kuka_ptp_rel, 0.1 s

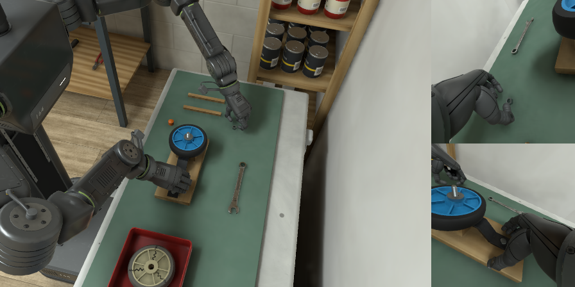R joints 94 40 -122 126 -154 54 -57, 454 -53 47, 1 37 -93, 100 -1 0, 65, tips 13 1 105, 18 78 105, 4 78 105, -10 79 102, -23 80 90. L joints 94 46 -120 91 82 -27 17, 585 194 29, 0 0 -100, -83 56 0, 16, tips 14 -19 90, 14 -59 92, 5 -36 62, -9 -33 56, -18 -33 50. Torso joints 724. Base. Camera 636 -547 886, -9 60 -79, 98 21 5

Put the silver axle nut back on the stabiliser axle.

R: GRIP(64.9)
L: PTP_REL {A1 -0.87, A2 -0.29, A3 0.07, A4 -0.34, A5 -1.89, A6 0.30, A7 2.13}
L: GRIP(13.2)
L: SET_thumb({thumb_x 0.0, thumb_y -1.2, thumb_z -1.0})
L: SET_index({index_x 0.2, index_y 1.5, index_z -1.2})
